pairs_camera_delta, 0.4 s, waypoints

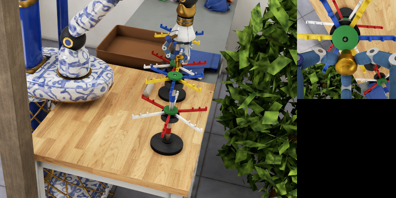R 116 -146 1578, -9 83 55, -35 -54 77, 28, tips 0 -23 132, 19 11 132, -18 10 132. Base. Camera 1132, 7 -83 -55

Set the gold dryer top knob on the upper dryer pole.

position x=+2 y=+10 z=+5 rotation rx=-0.3 ry=+0.2 rz=-0.5 grip=-15 thumb thumb_x=+0 thumb_y=+7 thumb_z=-4 index index_x=-11 index_y=-6 index_z=-7 middle middle_x=+10 middle_y=-3 middle_z=-5
